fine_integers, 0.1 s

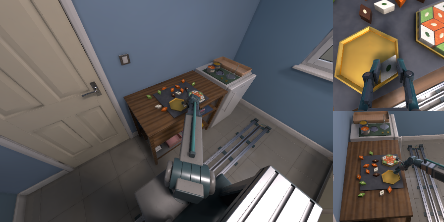R 548 -445 886, 59 -25 -77, -38 -92 0, 35. Base. Camera 20 126 1629, 55 -37 -75, -56 -83 0
54808,-44535,88604,27787,-5505,10127,3477,0,0,0

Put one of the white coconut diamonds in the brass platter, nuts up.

54770,-44509,87200,27787,-5513,10129,3320,2,-14,0
